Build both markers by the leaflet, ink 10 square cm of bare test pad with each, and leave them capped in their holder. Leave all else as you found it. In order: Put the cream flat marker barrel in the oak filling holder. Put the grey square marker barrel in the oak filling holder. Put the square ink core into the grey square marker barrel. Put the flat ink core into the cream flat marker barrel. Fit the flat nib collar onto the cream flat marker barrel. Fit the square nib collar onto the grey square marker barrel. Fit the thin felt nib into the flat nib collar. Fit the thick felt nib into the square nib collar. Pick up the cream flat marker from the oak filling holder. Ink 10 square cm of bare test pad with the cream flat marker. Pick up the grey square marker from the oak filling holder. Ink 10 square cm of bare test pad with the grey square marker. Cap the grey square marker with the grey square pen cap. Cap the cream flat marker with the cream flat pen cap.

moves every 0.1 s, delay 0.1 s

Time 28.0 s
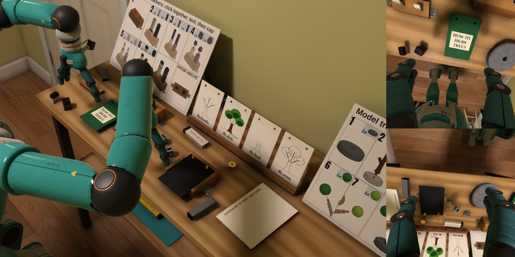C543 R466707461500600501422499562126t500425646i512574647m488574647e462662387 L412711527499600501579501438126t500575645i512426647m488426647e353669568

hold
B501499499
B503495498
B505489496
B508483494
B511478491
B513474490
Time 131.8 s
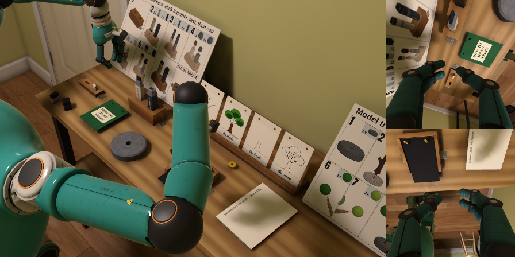C543 R496704437500600500568500427032t500475646i512524647m488524647e490653362 L432706556509599506451509413021t500519645i512481647m488482647e353651565

L466531517500487499500
L470533515500489499500
L476534512500491499500
L483530509500493500500
L489524506500495500500
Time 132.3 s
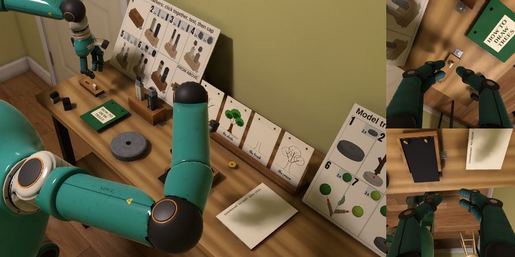C543 R496704437500600500568500427032t500475646i512524647m488524647e490653362 L415723564510599508472511405021t500519645i512481647m488482647e335657567

L494517503
L498507501
L499502500
L500500500
hold
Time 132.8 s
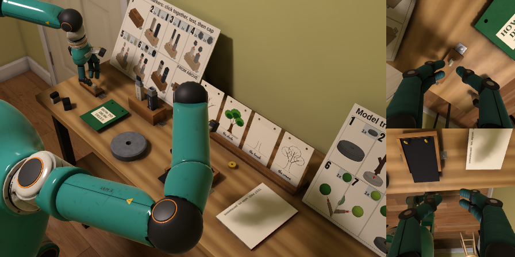C543 R496704437500600500568500427032t500475646i512524647m488524647e490653362 L411730566510599509476511403021t500519645i512481647m488482647e332660567

hold
L501502500500499500500
L501506501
L500509501501499500500e502499500
L500510501
L500509500500499500500
L500509500t500497500i500504500m500504500
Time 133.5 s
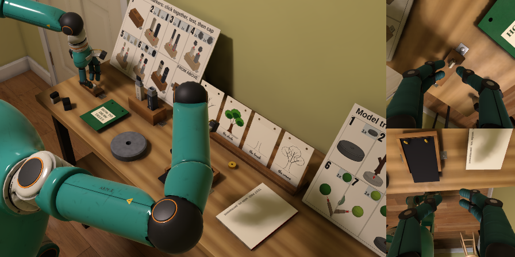C543 R496704437500600500568500427032t500475646i512524647m488524647e490653362 L412734566510599510478512403021t500519645i512481647m488482647e333660567

L500506500t500496500i500505500m500505500
L500504500i500505500m500505500
Lt500496500i500505500m500505500
Lt500496501i500505500m500505500
Lt500496501i500505500m500505500
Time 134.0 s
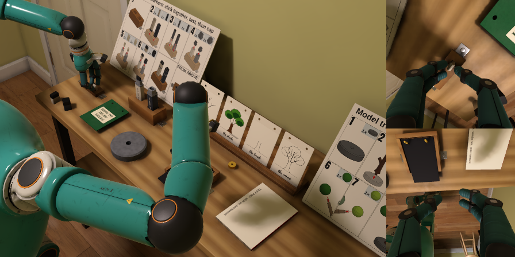C543 R496704437500600500568500427032t500475646i512524647m488524647e490653362 L412737566510599509478511403012t500515645i512487647m488487647e334661568

Lt500496500i500505500m500505500
Lt500494500i500505500m500505500
Lt500496500i500503500m500505500
Lt500497498i500503498m500502498
Lt500495497i500506497m500503498
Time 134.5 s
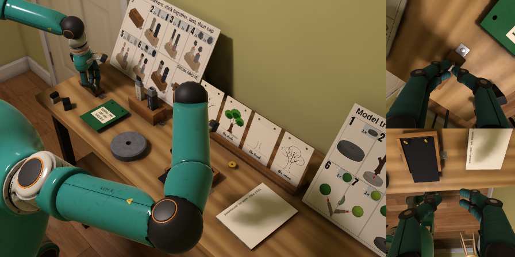C543 R496704437500600500568500427032t500475646i512524647m488524647e490653362 L412737566510599509478511403001t500510646i512491648m488494647e334661568

L500500500t500492496i500508496m500504498
L500497500
L499493499i500508497m500503499
L499487499t500493497i500509497
L500482498500501501500
